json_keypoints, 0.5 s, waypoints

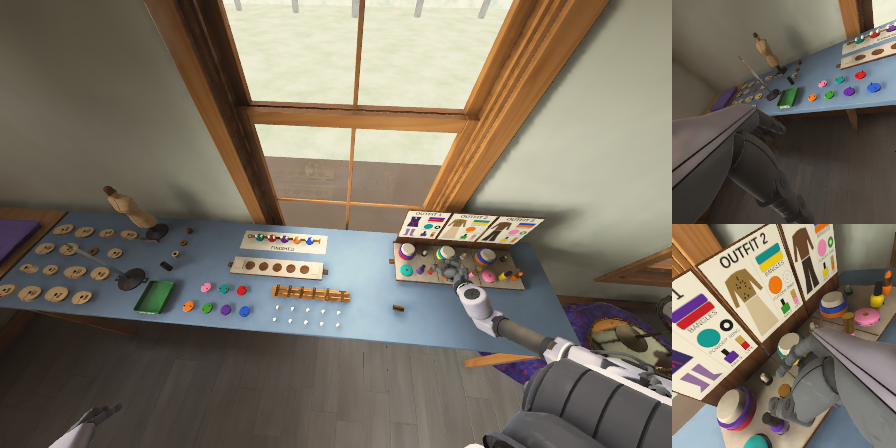R 296 -598 99, 83 7 -56, -9 -96 -25, 16, tips 15 25 124, 22 68 125, 5 44 71, -11 40 63, -27 38 56. L 430 400 239, 0 0 -100, -100 0 0, 96, tips 15 12 123, 26 -105 124, 5 -106 125, -16 -106 122, -40 -102 103. Base. Camera 219 -43 908, 47 -35 -81, -59 -81 0
{"right": {"points": [196.9, -606.3, 166.2, 297.7, -581.0, 103.5, 294.5, -615.3, 94.6], "thumb": [14.8, 25.2, 124.1], "index": [22.3, 67.6, 125.3], "middle": [5.0, 44.1, 70.7], "ring": [-11.4, 40.5, 62.9], "little": [-27.3, 38.5, 56.4]}, "left": {"points": [430.0, 400.2, 359.0, 372.0, 400.1, 239.0, 488.0, 400.1, 239.0], "thumb": [15.0, 12.0, 123.1], "index": [25.9, -105.4, 124.4], "middle": [5.0, -106.2, 125.3], "ring": [-16.1, -106.3, 121.7], "little": [-39.7, -102.0, 103.2]}, "base": [0.0, 0.0, 0.000]}

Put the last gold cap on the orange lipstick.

{"right": {"points": [182.4, -555.8, 198.1, 301.3, -542.9, 177.0, 294.0, -569.0, 152.1], "thumb": [14.8, 24.6, 124.1], "index": [22.0, 68.1, 125.3], "middle": [5.0, 43.9, 73.4], "ring": [-11.4, 40.1, 65.5], "little": [-27.1, 37.7, 59.6]}, "left": {"points": [429.9, 400.0, 358.9, 371.9, 399.9, 238.9, 487.9, 399.9, 238.9]}, "base": [0.1, 0.0, 0.000]}
